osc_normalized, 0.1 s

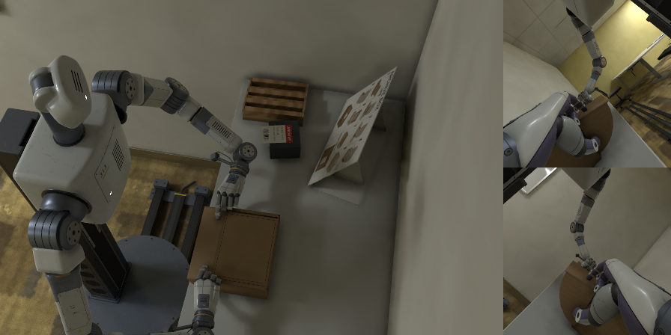R 375 -112 60, -3 72 -70, -17 68 71, 39, tips 15 11 124, 15 85 125, 6 44 71, -10 40 63, -21 40 58. L 370 124 57, -2 -74 -67, 16 66 -74, 35, tips 16 -16 124, 15 -88 126, 7 -44 68, -10 -41 61, -21 -40 55. Camera 686 -719 1793, -13 51 -85, 98 20 -3

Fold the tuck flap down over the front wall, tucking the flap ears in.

[-0.002, 0.007, 0.001, 0.045, 0.001, -0.008, 0.46, -0.001, -0.007, -0.001, 0.000, 0.000, 0.000, 0.000, 0.000, 0.000, 0.000, 0.000, 0.000, -0.003, 0.001, -0.006, -0.004, -0.003, -0.001, -0.056, 0.004, 0.007, 0.54, 0.006, -0.005, 0.000, -0.001, -0.009, 0.000, 0.000, 0.000, 0.000, 0.000, 0.000, 0.000, 0.000, 0.000, 0.000]
